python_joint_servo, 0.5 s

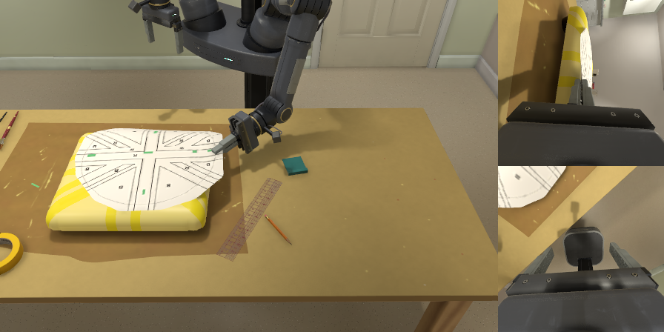R joints -46 35 -16 95 -9 62 37, 415 2 988, 0 0 -100, 0 -100 0, 110. L joints 36 54 -1 102 124 60 -97, 592 336 840, 94 -27 -20, 15 -19 97, 2. Torso joints 500. Camera 1275 929 1626, -60 -42 -68, -58 82 0
right.servo_j([-0.805, 0.610, -0.275, 1.664, -0.157, 1.082, 0.651])
right.gripper.move(0.110)
left.servo_j([0.623, 0.948, -0.025, 1.782, 2.169, 1.048, -1.699])
left.gripper.move(0.002)
torso.move(0.500)

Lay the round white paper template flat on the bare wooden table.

right.servo_j([-0.805, 0.610, -0.275, 1.665, -0.157, 1.081, 0.651])
left.servo_j([0.541, 0.724, -0.061, 1.866, 2.167, 0.846, -1.655])
left.gripper.move(0.000)
